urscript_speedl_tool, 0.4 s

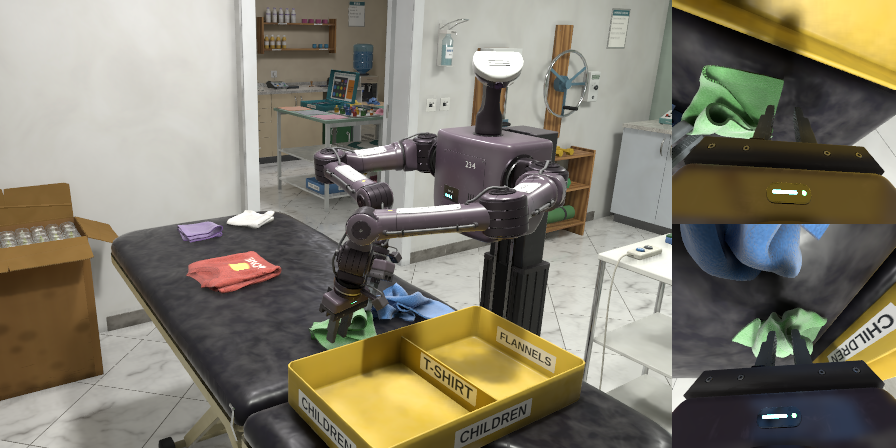R 78 670 1401, -22 89 -41, 77 -10 -64, 21. L 13 670 1247, -18 97 18, -70 1 -72, 27. Base. Camera 1576, 0 31 95, 100 -2 0

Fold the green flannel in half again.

speedl(in_tool([-0.019, 0.004, -0.037, 0.00, 0.00, 0.00]), a=5) # right
rq_move(199) # right
speedl(in_tool([0.000, 0.001, 0.000, 0.00, 0.00, 0.00]), a=5) # left
rq_move(192) # left
set_base([0.000, 0.000, 0.000])
